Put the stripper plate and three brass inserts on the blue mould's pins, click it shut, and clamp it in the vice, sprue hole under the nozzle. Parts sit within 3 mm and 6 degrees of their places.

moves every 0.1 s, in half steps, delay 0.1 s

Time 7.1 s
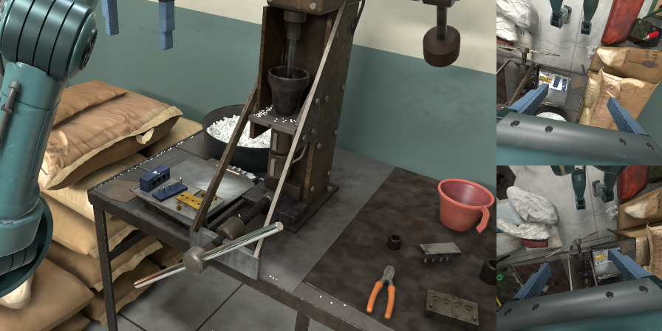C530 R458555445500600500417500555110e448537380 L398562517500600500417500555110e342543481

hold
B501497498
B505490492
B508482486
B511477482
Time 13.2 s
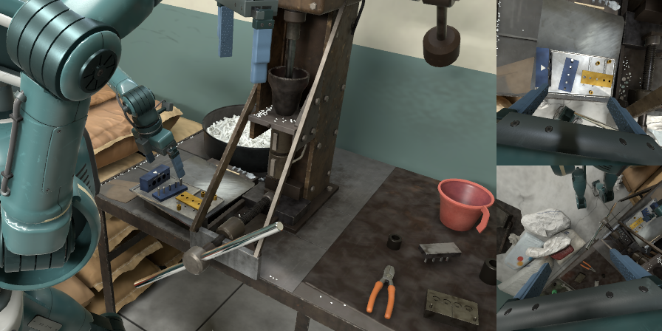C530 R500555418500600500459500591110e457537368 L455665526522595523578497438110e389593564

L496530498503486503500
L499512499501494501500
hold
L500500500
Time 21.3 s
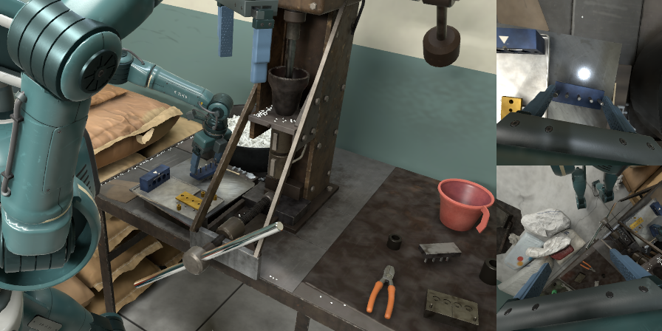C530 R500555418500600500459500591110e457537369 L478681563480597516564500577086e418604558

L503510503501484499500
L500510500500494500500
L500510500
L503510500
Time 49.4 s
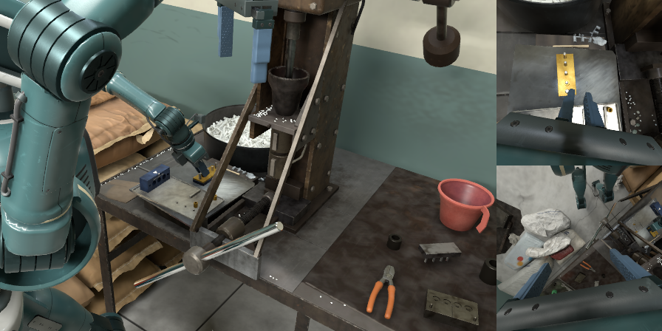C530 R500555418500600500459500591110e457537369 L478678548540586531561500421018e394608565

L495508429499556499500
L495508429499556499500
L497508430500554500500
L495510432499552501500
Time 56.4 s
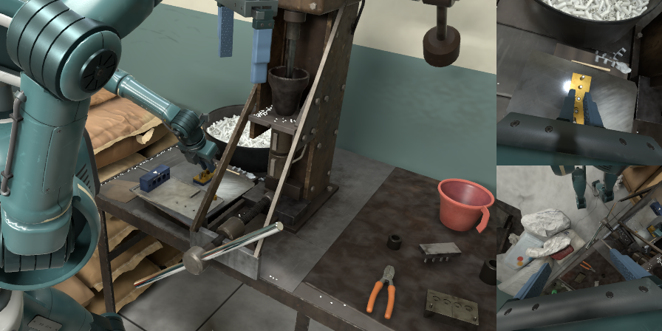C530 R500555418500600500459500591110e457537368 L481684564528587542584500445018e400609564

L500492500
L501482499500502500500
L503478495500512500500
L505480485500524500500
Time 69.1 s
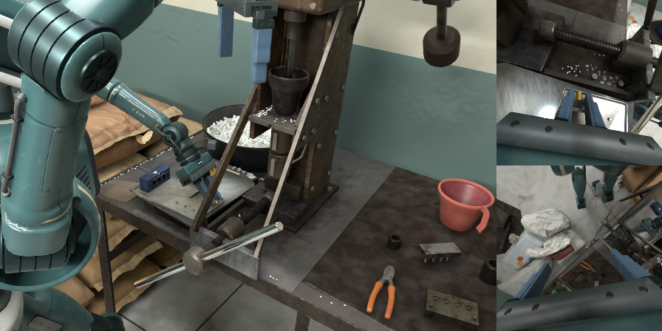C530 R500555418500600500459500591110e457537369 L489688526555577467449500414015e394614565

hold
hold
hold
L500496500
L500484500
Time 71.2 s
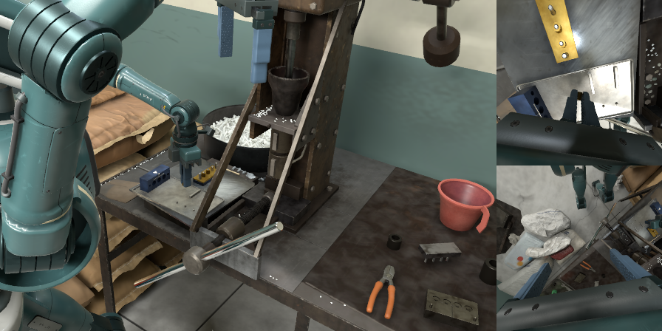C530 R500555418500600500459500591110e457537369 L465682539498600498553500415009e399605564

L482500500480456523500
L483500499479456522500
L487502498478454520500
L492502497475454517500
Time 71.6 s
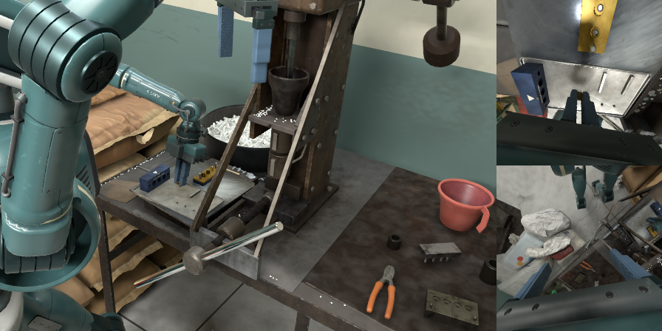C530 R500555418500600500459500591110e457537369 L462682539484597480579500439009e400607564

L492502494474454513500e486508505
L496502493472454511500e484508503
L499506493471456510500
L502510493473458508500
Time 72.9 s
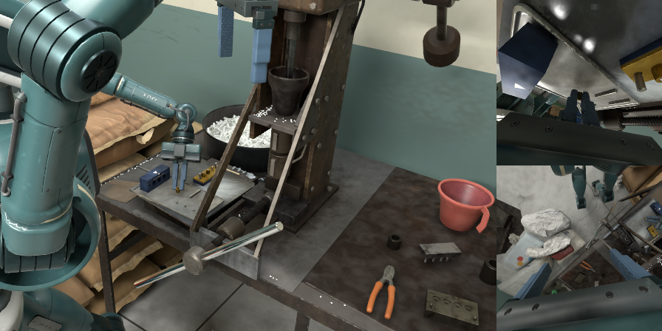C530 R500555418500600500459500591110e457537369 L461686536497579439600500495009e393613565

hold
L500502500
L500506500499498501500
L500508500
L500508500500500500500
L500506500
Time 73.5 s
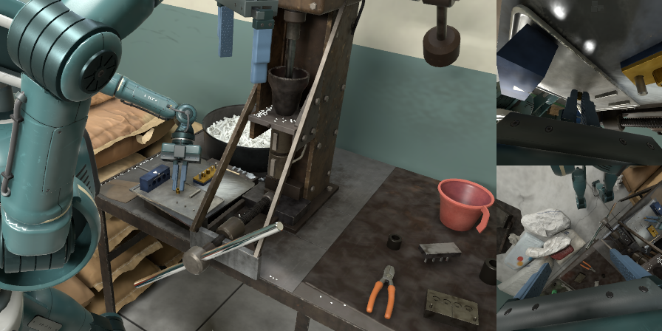C530 R500555418500600500459500591110e457537369 L461687536497579439600500496009e394614565

L500504500
L500504500
L500506500
hold
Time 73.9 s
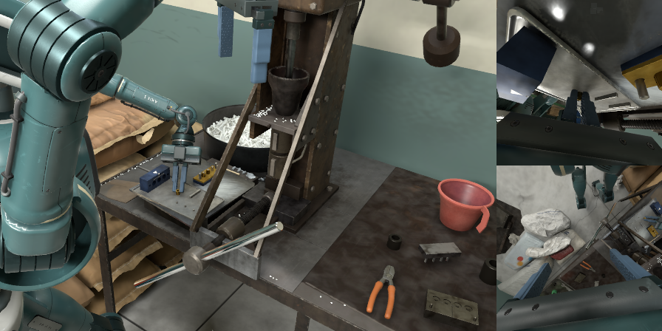C530 R500555418500600500459500591110e457537369 L461688536497579439600500495009e394614565

L500500500
hold
hold
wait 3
L500500500500500500510
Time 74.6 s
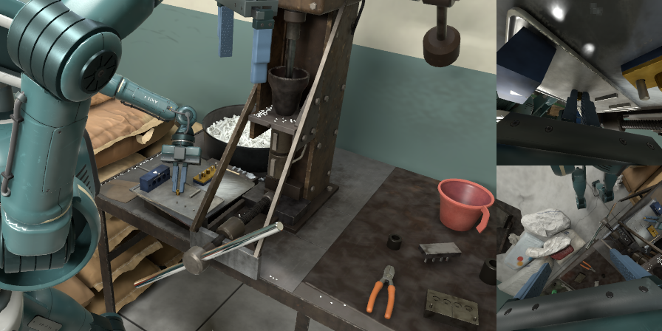C530 R500555418500600500459500591110e457537369 L461688536497579439600500495009e394614565

hold
hold
hold
L500500500503500500500
L501496501517500498500
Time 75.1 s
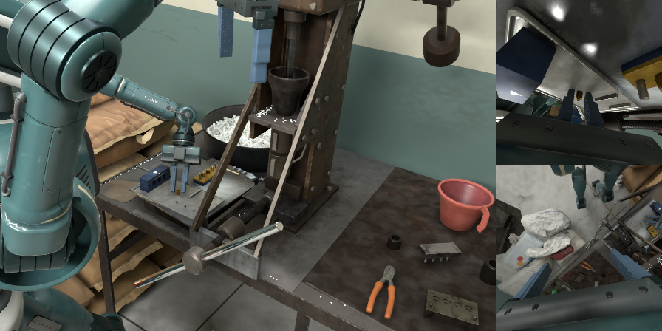C530 R500555418500600500459500591110e457537369 L461688536497579439600500495019e394614565

L501494501534500499500
L500494500547500498500
L499494501555500496500
L500496503558500496500
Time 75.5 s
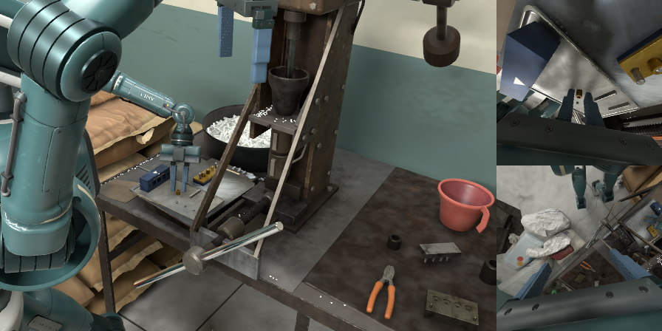C530 R500555418500600500459500591110e457537369 L461687536498591459600501495019e393610565

L500498503558500496500
L500500503558500499500
L500500503558500499500
L501500504558500496500
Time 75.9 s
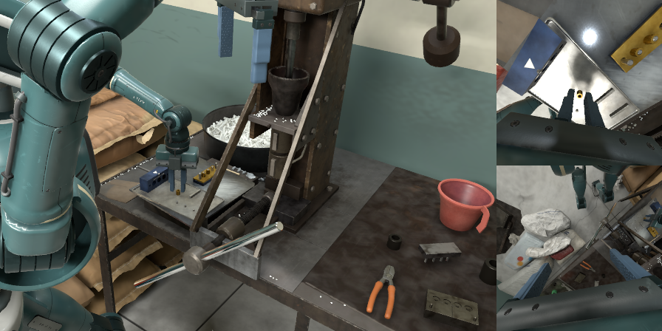C530 R500555418500600500459500591110e457537369 L461686537500600502600500495019e397605565

L501500504555500496500e570488480
L500502503545500497500
L501500501530498497500
L500500500517498498500
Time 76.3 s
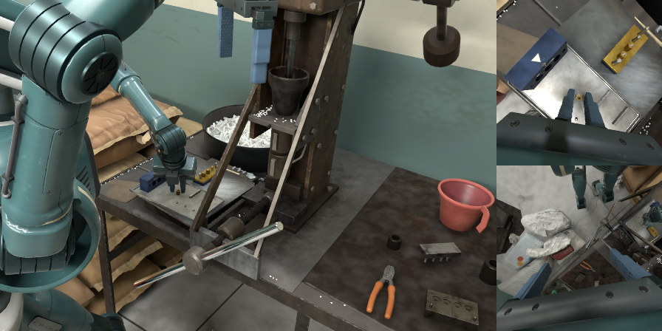C530 R500555418500600500459500591110e457538369 L461686537502591542600500495019e411603561

L499502501508500500500
L500502500504500502500
L500500500e499512501
Re499494496 Le493514504
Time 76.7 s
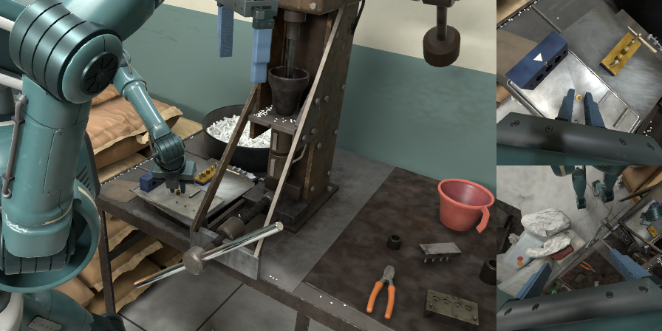C530 R500555418500600500459500591110e457538369 L461686537502587550600500495019e416604559

hold
hold
hold
hold
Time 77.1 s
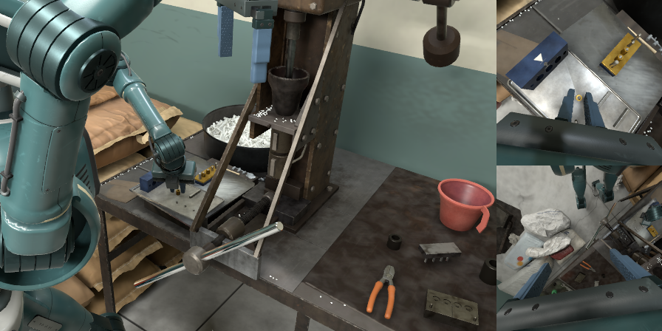C530 R500555418500600500459500591110e457537369 L461686537502587550600500496019e415606560

hold
L500500500500500500481
hold
hold
hold
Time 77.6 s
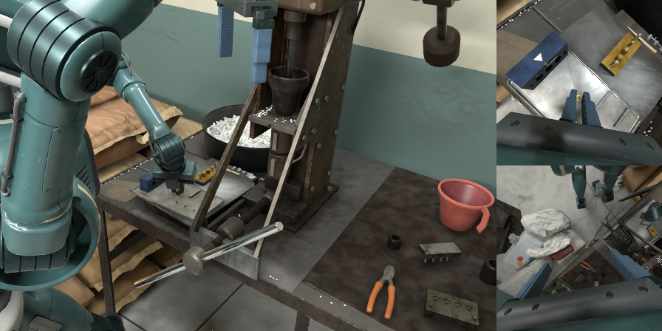C530 R500555418500600500459500591110e457537369 L461686537502587550600500496010e415606560

L500494500
L500484500
L505474506500504500500
L517468522500512500500
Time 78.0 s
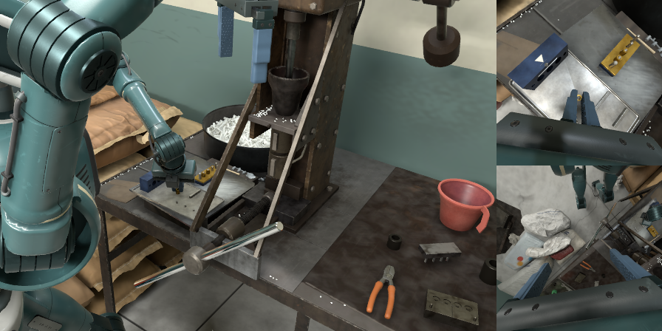C530 R500555418500600500459500591110e457537369 L461685537502587550600500496009e414605560

L530470543500520500500
L546474563500528500500
L557478575501536499500
L561484580501540499500
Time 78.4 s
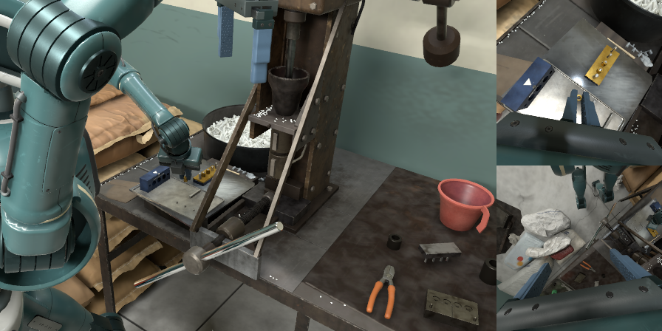C530 R500555418500600500459500591110e457537369 L467678546509587549598501481009e408602562

L560496578500540500500
L557506572499536499500
L545512556500528497500
L527510533501518499500
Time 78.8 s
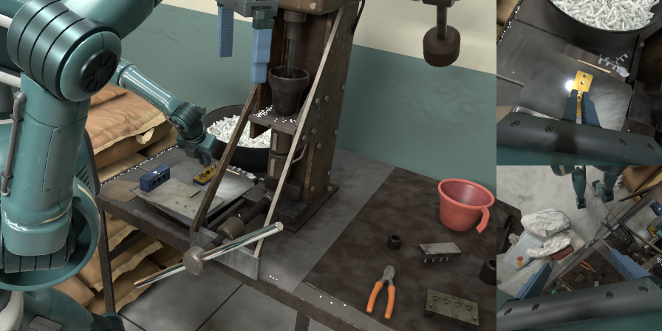C530 R500555418500600500459500591110e457537369 L480677564523587544589500454009e402602563

L511508515e504498499
L505506506500504500500
hold
hold
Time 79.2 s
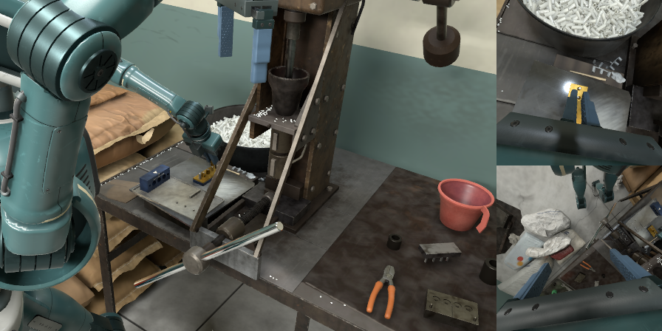C530 R500555418500600500459500591110e457537369 L484679569527586542584500446009e403602563

hold
L500500500
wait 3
L500502500
L500506500
L500508500
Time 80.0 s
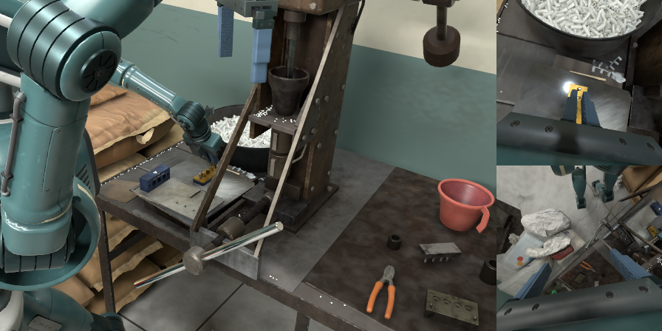C530 R500555418500600500459500591110e457537369 L484679569527587542584500446009e403602563

L500510500
L500510500
L500514500
L500510500
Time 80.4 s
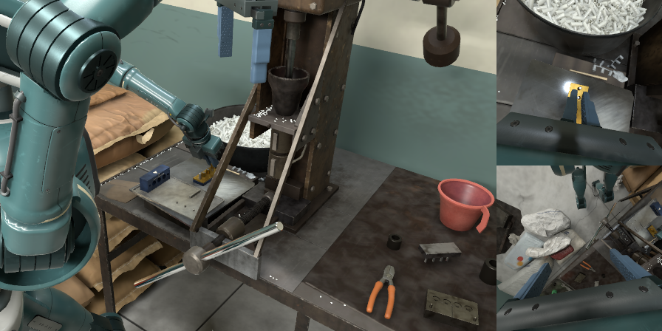C530 R500555418500600500459500591110e457537369 L484681569527587542584500446009e403603563

L500510500
L500510500
L500508500
hold
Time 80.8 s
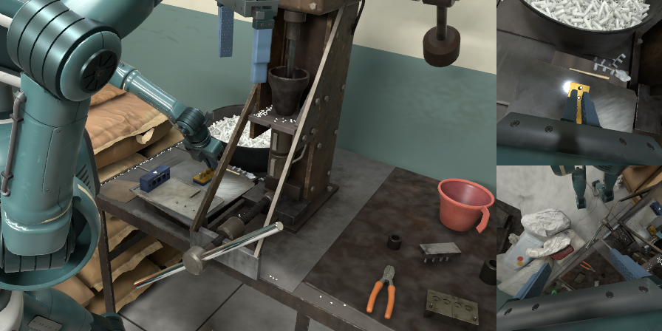C530 R500555418500600500459500591110e457537369 L484684569527587542584500446009e404604563

hold
hold
L500502500500500500540
L500502500500500500540
L501500501500502500540
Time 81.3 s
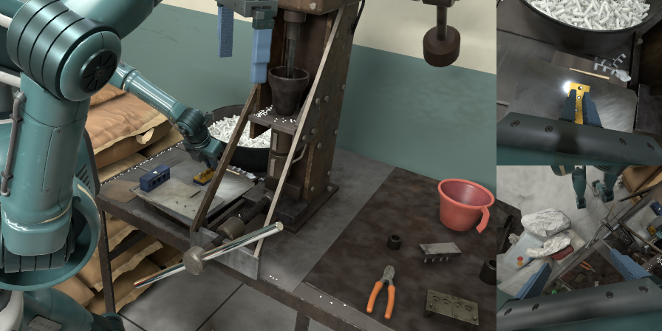C530 R500555418500600500459500591110e457537369 L484684568527587542584500446017e404604563

L501498501500500500540
L500498500500500500540
L500500500500500500540
L500500500500500500540
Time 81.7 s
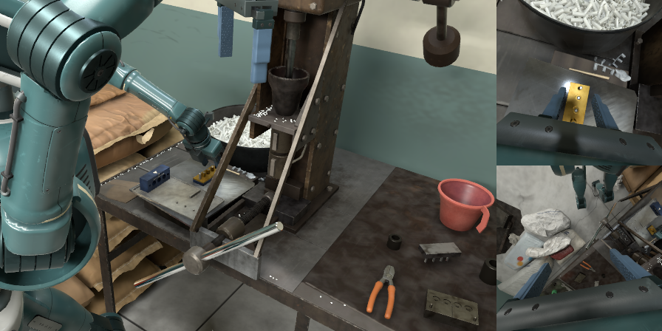C530 R500555418500600500459500591110e457537369 L484684569527587542584500445053e404604563

L500500500500500500540
L500500500500500500540
L500500500500500500534
hold
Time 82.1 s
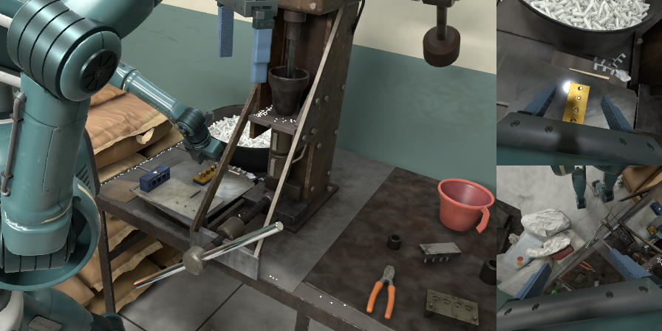C530 R500555418500600500459500591110e457537369 L484684569527587542584500446089e404604563

hold
hold
hold
L500494500
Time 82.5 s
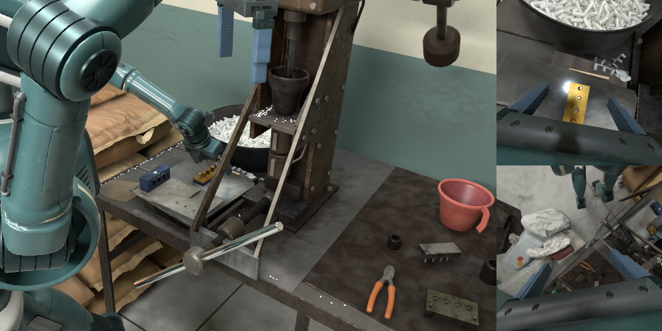C530 R500555418500600500459500591110e457537369 L484684569527587542584500446109e404604563

L499484499
L492478497496492501500
L479478492488480505500
L467482487481470509500
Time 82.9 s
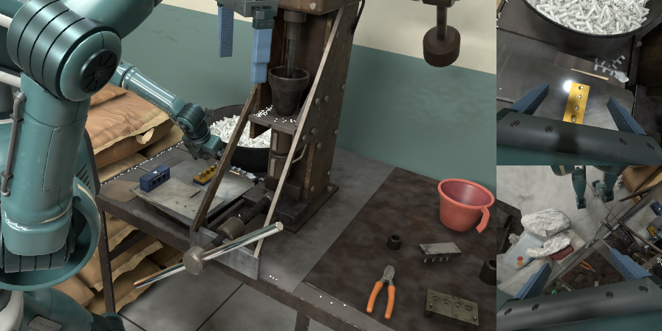C530 R500555418500600500459500591110e457537369 L483680568524588541586500450109e403603563

L457486485475460511500e490486501
L451488482472454511500
L452490479470454508500
L453492478470454505500
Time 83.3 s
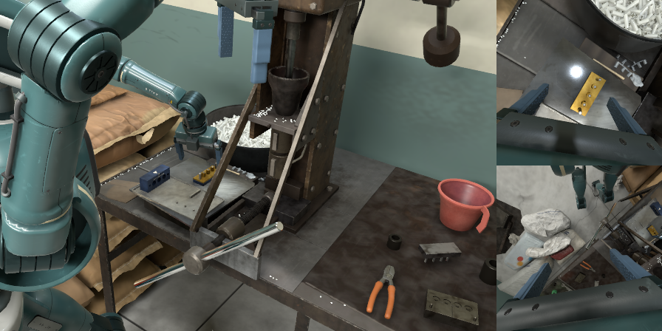C530 R500555418500600500459500591110e457537369 L473677564507596528598499479109e400601564

L454494479469454504500
L456496478469454501500
L457498476470454497500
L459500478471454494500
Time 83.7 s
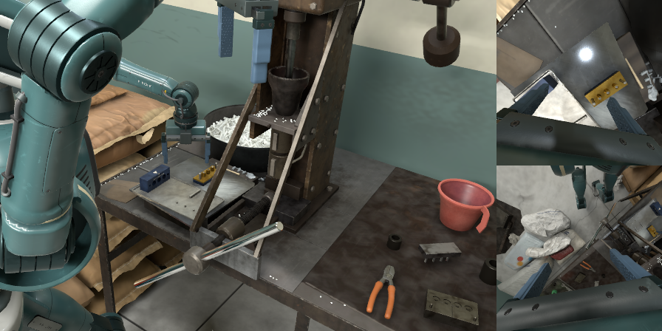C530 R500555418500600500459500591110e457537369 L463676559500600506599499515109e392602565

L460500479469454493500
L462500478471454489500
L463500480471454486500
L464498481473454484500
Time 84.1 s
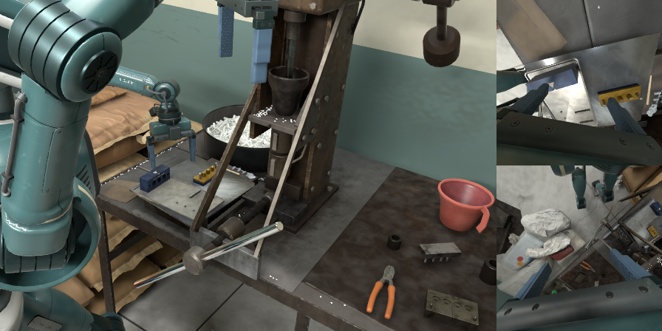C530 R500555418500600500459500591110e457537369 L454676554510598484587499549109e378606565

L464498481475454482500
L466500483478456479500
L468502486480458481500
L474502489485466484500
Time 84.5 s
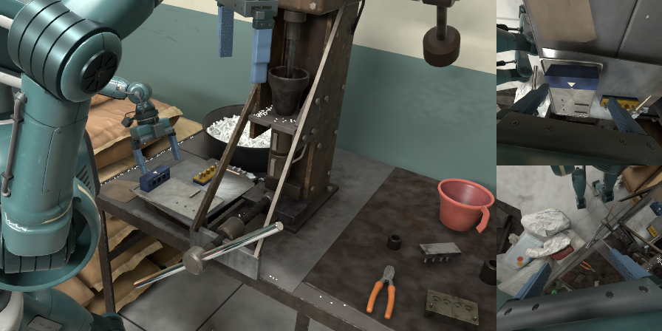C530 R500555418500600500459500591110e457537369 L447676550532591474565499576109e358610561

L483504493491480490500
L492506497495490494500
hold
L497502500500498500500
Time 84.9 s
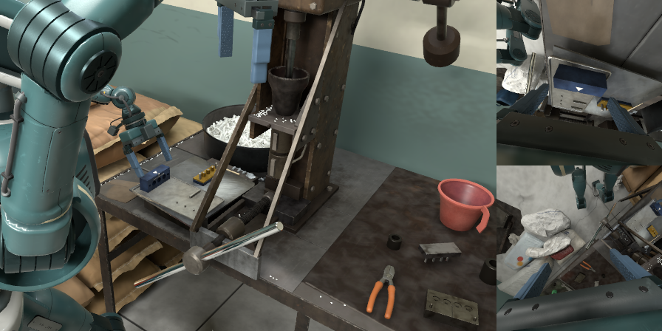C530 R500555418500600500459500591110e457537369 L443676549542587474553500585109e348612556

hold
hold
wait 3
L501510499499500499500
L501518499
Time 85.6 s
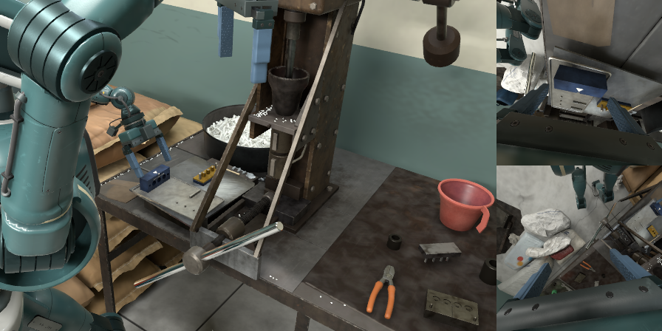C530 R500555418500600500459500591110e457537369 L443676549542587474552500585109e347612556

L501524499
L501526499500498500500
L500524500
L500520500
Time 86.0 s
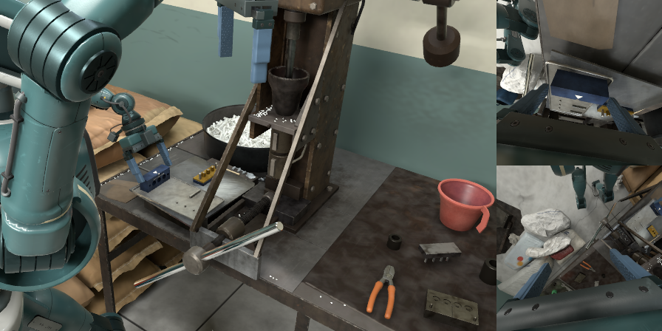C530 R500555418500600500459500591110e457537369 L443681548543586474552500585109e349611557

L500516500
L500512500
L500508500
L500504500
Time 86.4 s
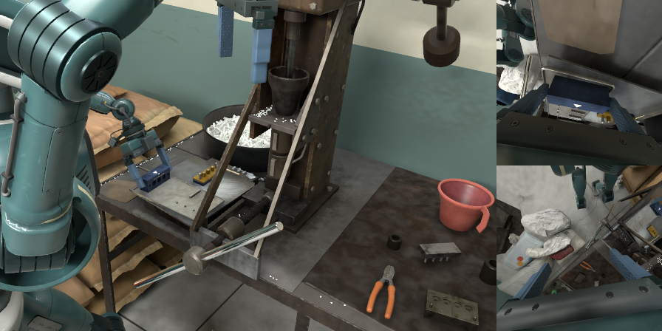C530 R500555418500600500459500591110e457537369 L443685548543586474552500586109e350611557

hold
hold
L500500500500500500475
hold
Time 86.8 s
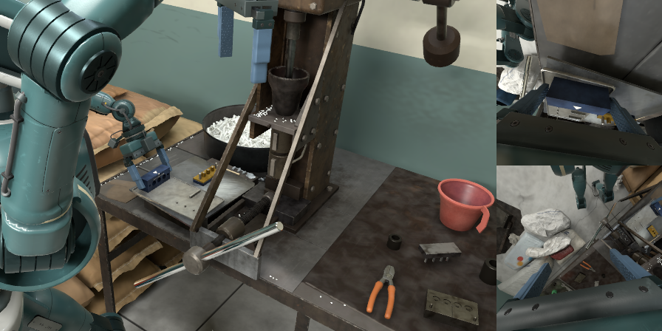C530 R500555418500600500459500591110e457537369 L443686548543586474552500586109e350611557

hold
hold
L500498500
L500488500501502499500
L500478503503506500500
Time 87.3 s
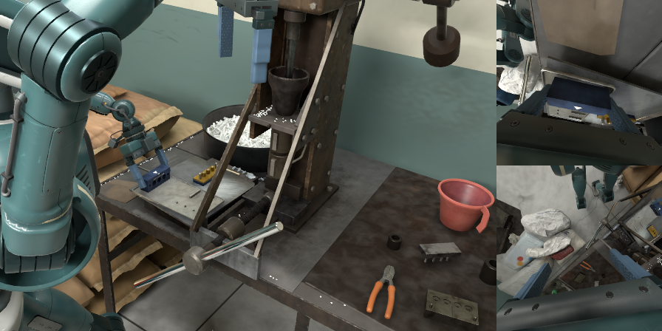C530 R500555418500600500459500591110e457537369 L443686548543586474552500586098e350611557

L503470506505520506500
L504474507511534512500
L505478512516544515500
L506484516519548515500
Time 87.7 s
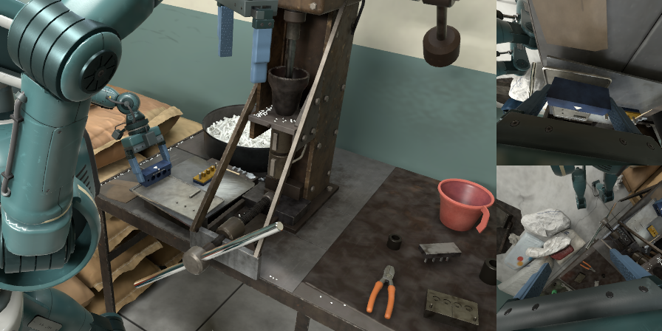C530 R500555418500600500459500591110e457537369 L443682549534590472564500577098e353611559

L506488516519550515500
L506492516521550514500e553488517
Re499496496 L508492517522550510500e549484513
L506494519524552508500e539488508
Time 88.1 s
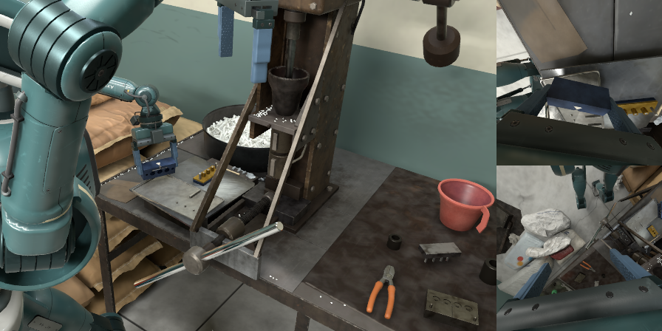C530 R500555418500600500459500591110e457537369 L445680553513597477588500547098e365609563

L507494520525550507500e535490506
L509494519525550504500e528490504
L512492519527550500500e521492503
L512494519526550499500e513496502
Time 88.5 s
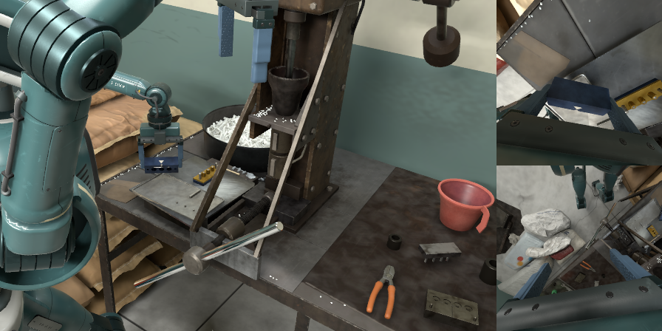C530 R500555418500600500459500591110e457537369 L447680557501600493600499509098e373606565

L513492521524550497500e508498500
L515492519524550494500e497498500
L516492518523550490500e490500498
L516492518523550487500
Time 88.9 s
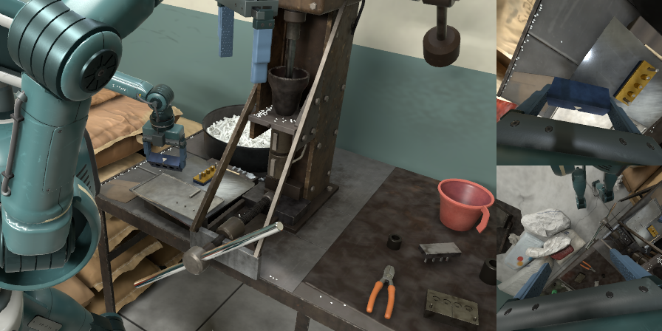C530 R500555418500600500459500591110e457537369 L449679561503599510597499475098e375606565

L516492518523550487500
L518490517522550486500
L518490514519550483500
L519490512517550480500
